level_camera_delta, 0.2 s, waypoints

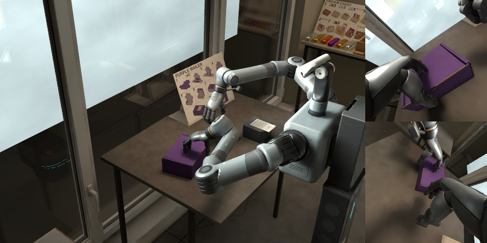R 172 1107 1823, 15 98 15, -69 21 -69, 62, tips 17 7 124, 27 86 125, 6 86 124, -16 86 121. L 69 1171 1637, -7 100 3, 91 8 -41, 79, tips 17 0 124, 28 -93 125, 6 -96 125, -17 -93 121. Camera 1263, 0 53 85, 100 0 0

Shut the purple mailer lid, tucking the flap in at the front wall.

R500500500500500500499t500500500i500500500m500500500r500500500 L502499499499500498494t500500500i500501500m500512501r500500500
